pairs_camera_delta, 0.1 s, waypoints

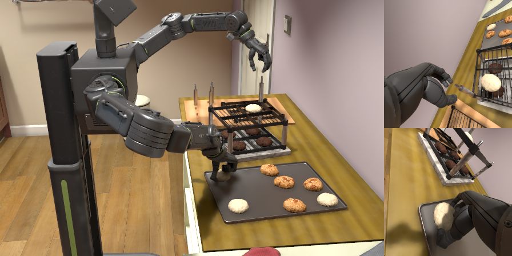R 98 157 1367, 1 92 39, 68 -29 67, 35, tips 13 6 95, 13 71 95, 6 37 58, -8 34 52, -17 33 48. L 257 -226 1623, 5 92 39, -88 -14 45, 25, tips 12 -20 104, 20 -58 105, 5 -58 105, -8 -34 51, -18 -34 46. Camera 1551, -1 -92 -39

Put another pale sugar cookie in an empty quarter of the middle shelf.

R: position x=-1 y=-27 z=-10 rotation rx=+0.6 ry=+0.0 rz=-0.1 grip=-14 thumb thumb_x=+0 thumb_y=+4 thumb_z=+1 index index_x=+0 index_y=-4 index_z=+0 middle middle_x=+0 middle_y=+0 middle_z=-3 ring ring_x=+0 ring_y=+0 ring_z=-2 little little_x=+0 little_y=+0 little_z=-1 | L: position x=-47 y=-8 z=+70 rotation rx=-0.1 ry=+0.2 rz=+1.0 grip=-1 thumb thumb_x=+0 thumb_y=+1 thumb_z=+0 middle middle_x=+0 middle_y=+0 middle_z=+0 ring ring_x=+0 ring_y=-1 ring_z=+4 little little_x=+1 little_y=+1 little_z=+3
